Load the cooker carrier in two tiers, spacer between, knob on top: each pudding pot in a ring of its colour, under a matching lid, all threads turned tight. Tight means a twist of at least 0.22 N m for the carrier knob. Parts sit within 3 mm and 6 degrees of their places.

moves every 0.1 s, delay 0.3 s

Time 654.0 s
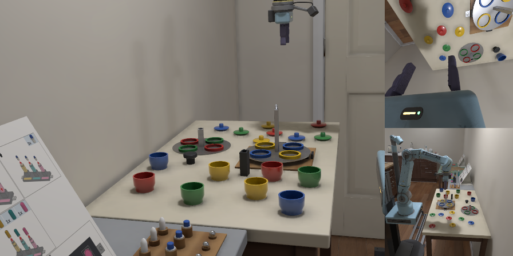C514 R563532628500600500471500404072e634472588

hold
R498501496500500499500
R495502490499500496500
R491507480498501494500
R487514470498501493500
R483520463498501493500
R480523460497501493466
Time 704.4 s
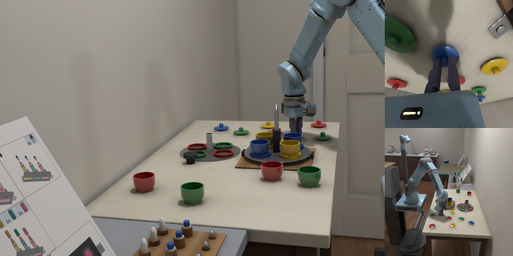C514 R570604624500600500416500446014e599492576

R500493499
R499485495
R496478484
R493475473
R491475463
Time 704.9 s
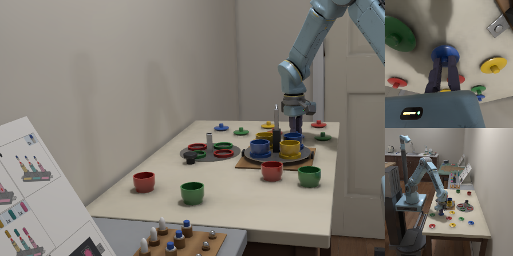C514 R570601623500600500416500445014e600491574

R490478457
R489480454
R489482454
R490487457
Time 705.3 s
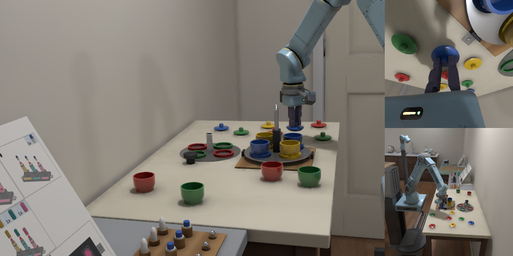C514 R566590608500600500416500446014e603483560

R491492462
R493499474
R496505485
R498505494
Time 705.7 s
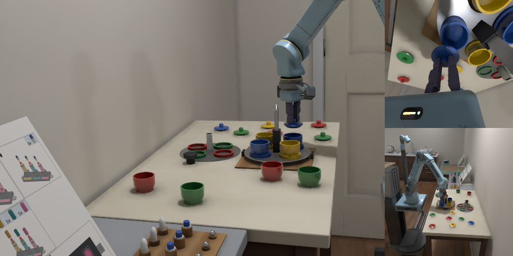C514 R561584589500600500416500446014e606477548

hold
R500500500
hold
hold
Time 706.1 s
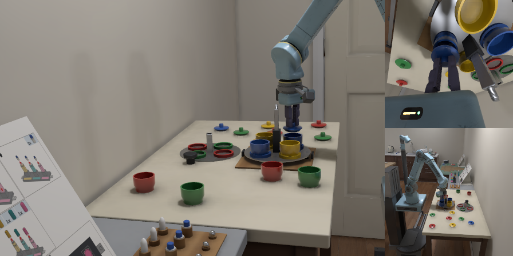C514 R560585585500600500416500446014e606477547

hold
R500504501
R501508501
R501509500
R500509500
R500508500
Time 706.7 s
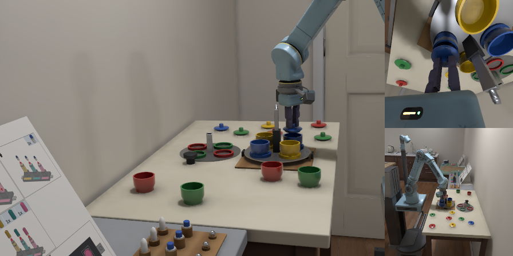C514 R560587586500600500416500445014e605478548

R500505500
R500502500
hold
hold
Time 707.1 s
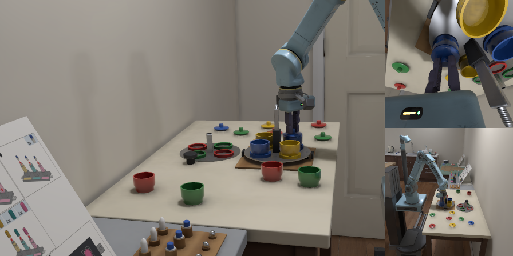C514 R560590586500600500416500446014e603479549

R500501500500499500510
R500501500500500500509
R500500500500500500500
hold
R499495500
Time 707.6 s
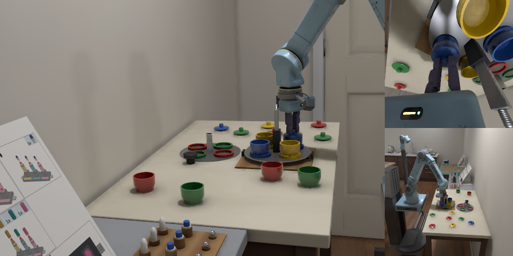C514 R560591586500600500416500445019e602479549

R498488499
R494486507500497500500
R487490523500492500500
R481499536500487500500
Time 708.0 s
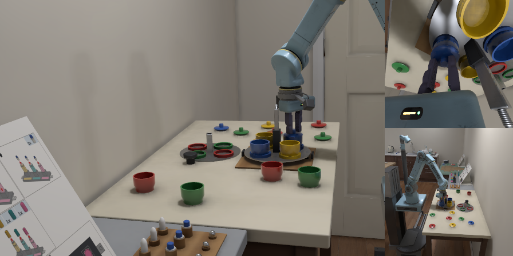C514 R560590586500600500416500445023e603479549

R478506541500484500500
R477510542500483500504
R477513542500482500500e483523536
R479515540500482500500
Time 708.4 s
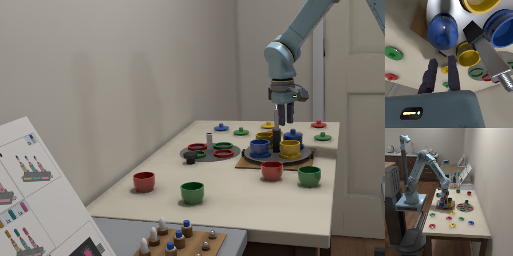C514 R554586597500600500425500434023e599483556

R482516536500482501500
R486516526501483501500
R492515515501485500500
R496510507500490500500
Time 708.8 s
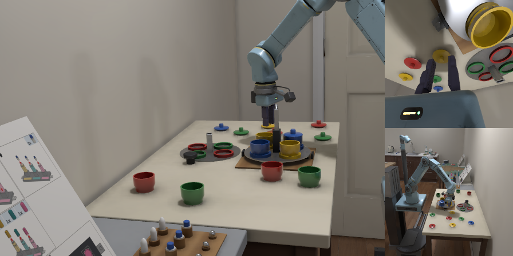C514 R545591613501600500443500418027e593490568

hold
R500501500500499501500
hold
hold
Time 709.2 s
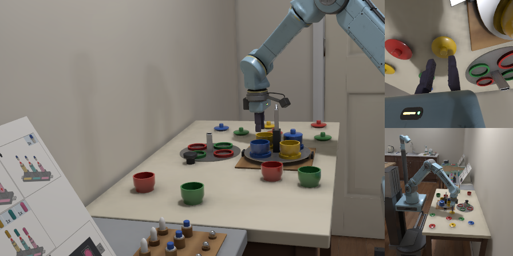C514 R541597620500600500462500407027e590497576

R502501499
R504504499
R503510500
R501515500
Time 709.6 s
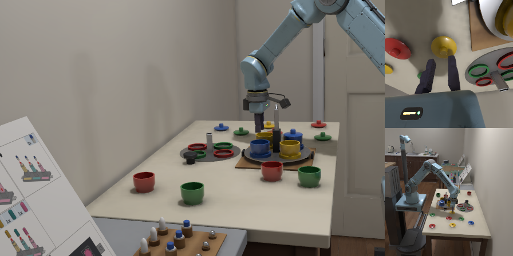C514 R541598620500600500463500407027e591497576

R500513500
R500508500
R500504500
hold
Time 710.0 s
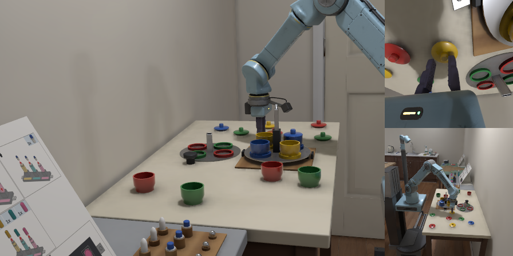C514 R542603620500600500463500407027e590499578

hold
R500500500500500500473
hold
hold
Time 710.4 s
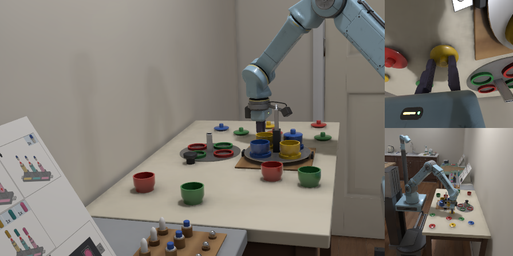C514 R542604620500600500463500407027e589499578

hold
hold
hold
R500493499
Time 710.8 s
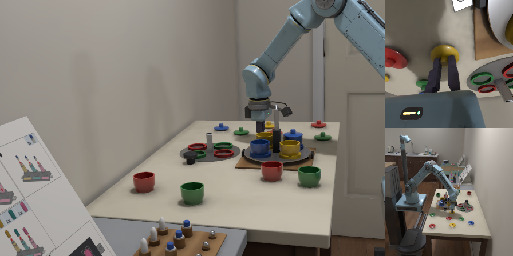C514 R542604620500600500463500407014e589500578

R500485499
R500476496
R500470490
R500468480
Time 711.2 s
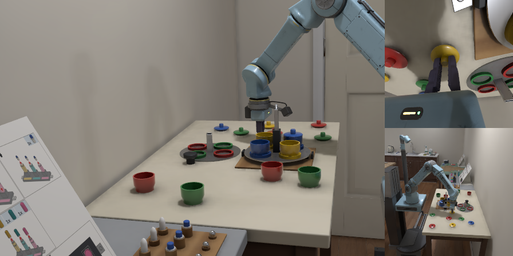C514 R542602620500600500463500407014e590498577

R500472471
R500481464500500499500
R500489460
R499496461
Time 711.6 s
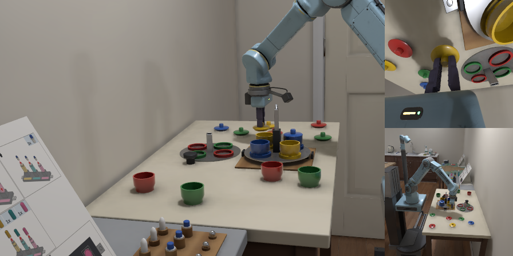C514 R542589614499600500463500407014e595490568

R499500466
R500502475
R500501483
R500501492
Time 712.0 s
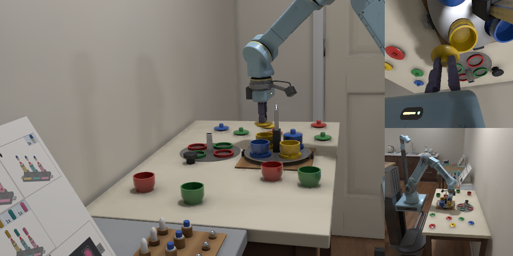C514 R542585597500600500463500407014e596485558

hold
hold
R499504500
R499508499
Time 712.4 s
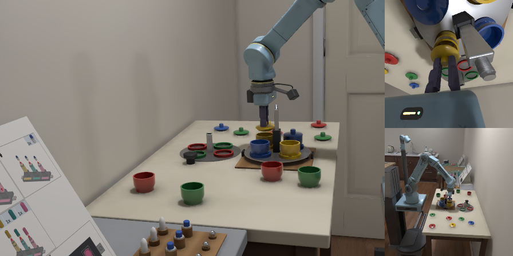C514 R542586591500600500463500407014e597484556

R499510499
R500509499
R500507500
R500505500
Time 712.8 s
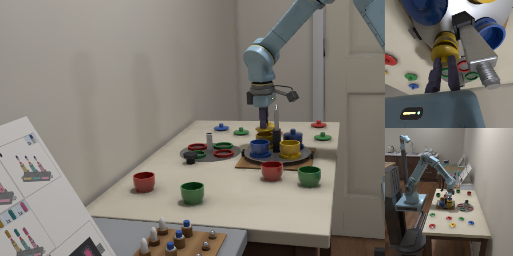C514 R541588591500600500463500407014e595485557

hold
hold
R500501500500500500510
R500501500500500500509
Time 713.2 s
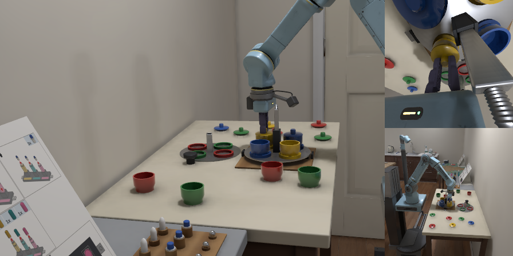C514 R541591591500600500463500407014e594485558

hold
hold
R500498500
R499490499
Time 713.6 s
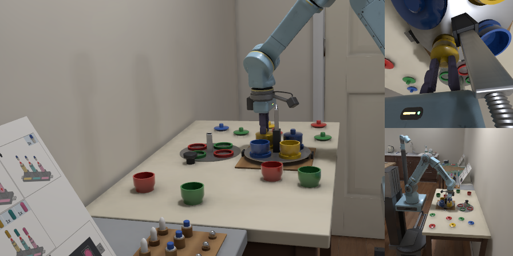C514 R541591591500600500463500407023e594485558

R499481500
R501470505
R503463514
R504468529
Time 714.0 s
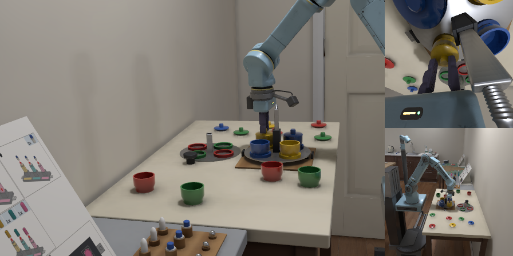C514 R541588590500600500463500407023e596484556

R506481542500500500504
R507495549
R507504550
R506510549
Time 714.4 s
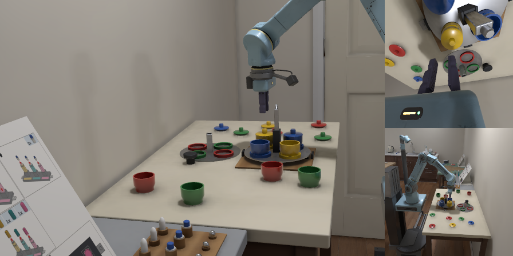C514 R542575597500600500463500407023e600482556

R507513549
R507516549
R507517549
R507518548
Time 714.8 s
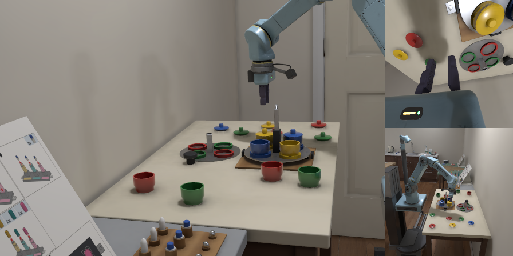C514 R546576621500600500463500407027e598490571

R507519548
R506520547
R506520546
R506520542
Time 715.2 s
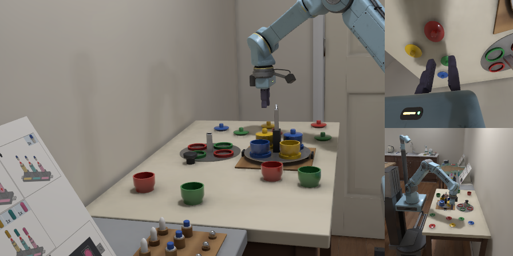C514 R550584643500600500463500407027e595501585

R505520535
R503517523
R502513513
R500506505
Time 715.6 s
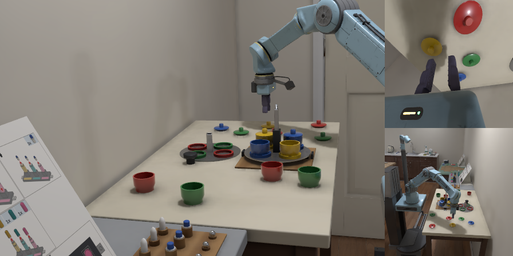C514 R552592660500600500463500407027e594512595

R500502501
R500500500
hold
R500500500
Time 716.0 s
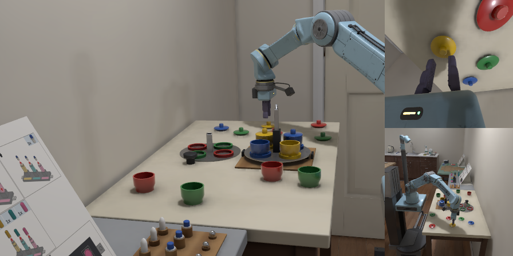C514 R553598667500600500463500407027e594520600

R503502500
R505504500
R504510500
R502514499
R501514500
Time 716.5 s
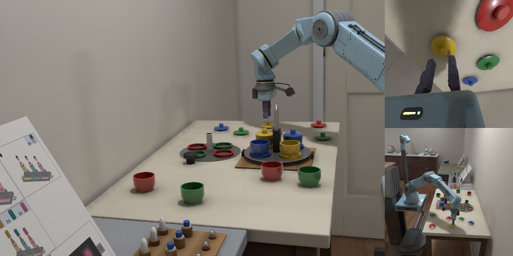C514 R554598667500600500463500407027e595519601

R500509500
hold
R500501500
R500500500500500500473
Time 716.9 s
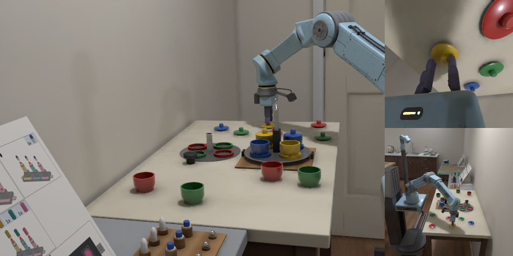C514 R555603667500600500463500407027e594521601

hold
hold
hold
hold
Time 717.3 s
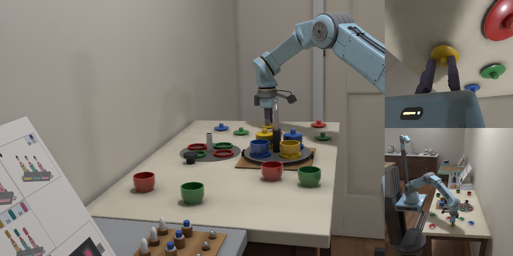C514 R555604667500600500463500407024e594521602

hold
R501493497
R502485492
R503481478
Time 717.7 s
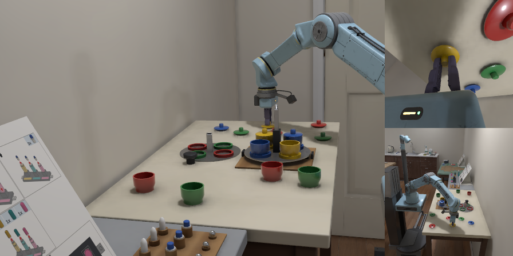C514 R555604667500600500463500407014e594521602

R505481464
R507481453
R508483449
R508485446e514463467
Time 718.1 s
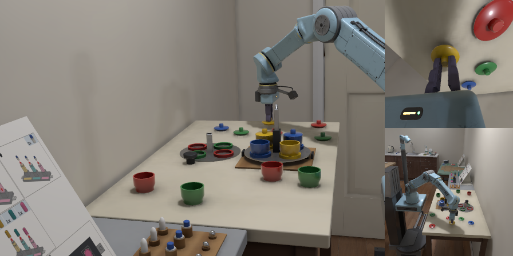C514 R556598660500600500463500407014e596510595

R508486446
R509487446
R508488445
R508489445
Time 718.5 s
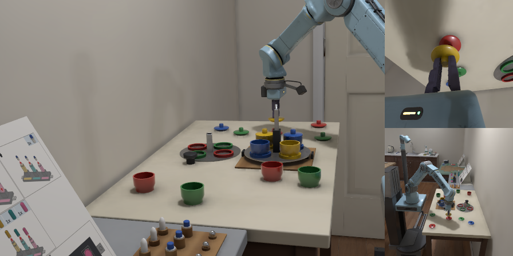C514 R559591638500600501463500407014e602494580

R507489445
R506489445
R504489445
R502489446
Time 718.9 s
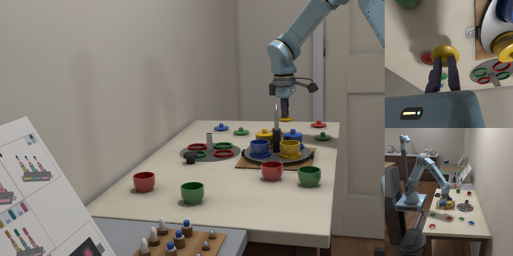C514 R562586617500600501463500407014e606485567

R499488445
R492489447
R486492450
R483504458
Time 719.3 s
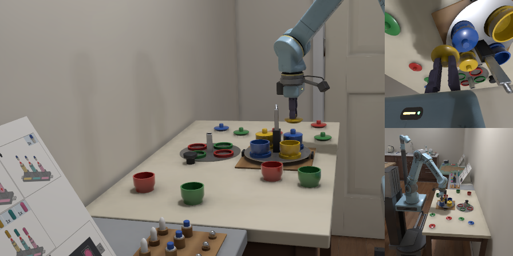C514 R563581589500600500463500407014e613475548

R484515468
R489519482
R495516492
R499509498
